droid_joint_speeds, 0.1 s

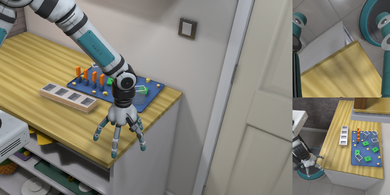R joints 42 22 120 0 38 -132, 392 -301 115, 0 0 -100, 0 100 0, 158, tips 0 -90 147, 85 -28 147, 53 73 147, -53 73 147, -85 -28 147. Torso joints 739. Base. Camera -357 -773 894, 74 38 -56, 50 -86 8

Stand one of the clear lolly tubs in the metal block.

[0.00, 0.00, 0.00, 0.00, 0.00, 0.00, 0.00, 0.000, 0.000, 0.000, 0.000, 0.000, 0.000, 0.000, 0.000, 0.000, 0.000, 0.000, 0.000, 0.000, 0.000, 0.000, 0.000, 0.183, -0.165, 0.41]
